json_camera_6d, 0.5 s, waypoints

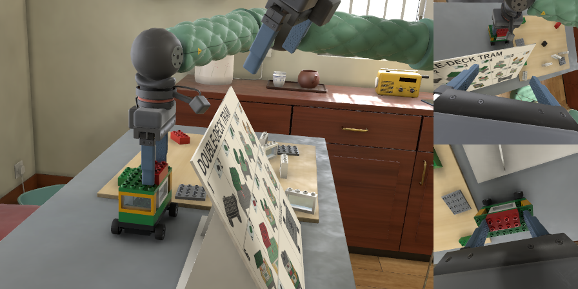R -112 46 925, -5 95 30, -16 29 -94, 74. L 83 -134 744, -37 70 62, 55 -37 75, 110. Base. Camera 440, 5 -95 -30
{"right": {"position": [-0.112, 0.046, 0.925], "rotation": [0.986, 0.097, -0.133, -0.156, 0.288, -0.945], "gripper": 0.074}, "left": {"position": [0.083, -0.134, 0.744], "rotation": [-0.753, -0.612, 0.244, 0.547, -0.374, 0.749], "gripper": 0.110}, "base": [0.000, 0.000, 0.000]}

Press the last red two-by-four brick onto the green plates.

{"right": {"position": [-0.114, 0.010, 0.936], "rotation": [0.979, 0.108, -0.173, -0.197, 0.287, -0.938], "gripper": 0.077}, "left": {"position": [0.083, -0.133, 0.744], "rotation": [-0.753, -0.611, 0.244, 0.547, -0.374, 0.749], "gripper": 0.110}, "base": [0.000, 0.000, 0.000]}
